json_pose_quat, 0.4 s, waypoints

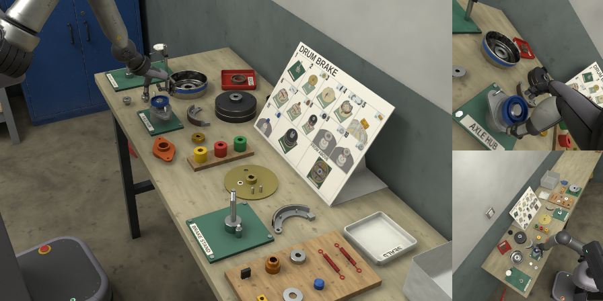R 481 -141 98, 0 0 -100, 99 -17 0, 65, tips 12 0 105, 20 78 105, 5 78 105, -8 34 55. Base. Camera -152 -1407 898, 47 66 -59, 82 -58 0
{"arm": {"position": [0.481, -0.141, 0.098], "rotation": [0.001, 0.764, 0.646, -0.001], "gripper": 0.065, "thumb": [0.012, 0.000, 0.105], "index": [0.020, 0.078, 0.105], "middle": [0.005, 0.078, 0.105], "ring": [-0.008, 0.034, 0.055]}, "base": [0.000, 0.000, 0.000]}

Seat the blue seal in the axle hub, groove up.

{"arm": {"position": [0.481, -0.140, 0.098], "gripper": 0.042, "thumb": [0.012, 0.013, 0.105], "index": [0.020, 0.066, 0.106], "middle": [0.005, 0.065, 0.105]}}
